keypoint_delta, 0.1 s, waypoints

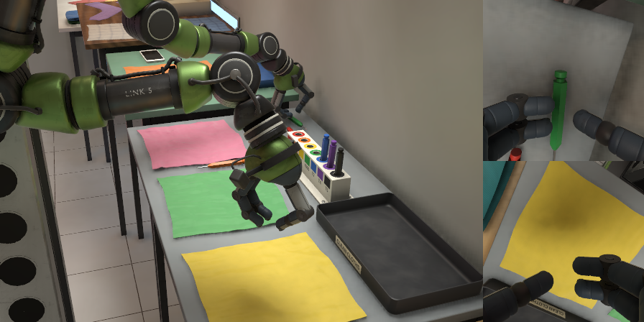R 47 486 724, 1 100 0, -79 0 61, 17, tips 0 -18 129, 12 17 131, -12 17 131. L 150 614 1488, 16 99 7, 91 -17 39, 17, tips 0 17 130, 12 -16 131, -12 -17 131. Base. Camera 634, 0 46 89, 100 0 0

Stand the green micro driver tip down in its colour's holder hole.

R500500500504500497496500503t500500500i500499500m500500500 L497515497495501499503500503t500500500i500500501m500500500 B500500500
